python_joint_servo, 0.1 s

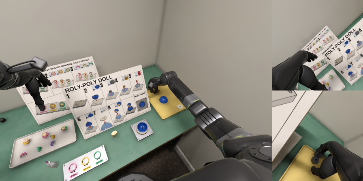R joints 35 29 -24 64 39 -54 -4, 593 -327 27, 0 0 -100, 99 15 0, 34, tips 15 23 125, 24 71 126, 7 72 125, -10 40 66, -22 40 59. L joints 87 54 -72 124 -117 90 -114, 440 195 342, 0 0 -100, -100 0 0, 96, tips 15 12 123, 21 -106 124, 4 -106 125, -13 -107 122, -28 -104 102. Torso joints 383. Base. Camera 68 -25 674, 64 -21 -74, -32 -95 0
right.servo_j([0.603, 0.513, -0.412, 1.124, 0.677, -0.937, -0.063])
right.gripper.move(0.034)
right.move_thumb(0.015, 0.023, 0.125)
right.move_index(0.024, 0.071, 0.126)
right.move_middle(0.007, 0.072, 0.125)
right.move_ring(-0.010, 0.040, 0.066)
right.move_little(-0.022, 0.040, 0.059)
left.servo_j([1.524, 0.950, -1.248, 2.162, -2.035, 1.572, -1.995])
left.gripper.move(0.096)
left.move_thumb(0.015, 0.012, 0.123)
left.move_index(0.021, -0.106, 0.124)
left.move_middle(0.004, -0.106, 0.125)
left.move_ring(-0.013, -0.107, 0.122)
left.move_little(-0.028, -0.104, 0.102)
torso.move(0.383)
base.move(0.000, 0.000, 0.000)

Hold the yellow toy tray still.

right.servo_j([0.587, 0.522, -0.409, 1.146, 0.678, -0.943, -0.056])
right.move_thumb(0.015, 0.022, 0.125)
right.move_middle(0.007, 0.071, 0.125)
right.move_little(-0.021, 0.039, 0.059)
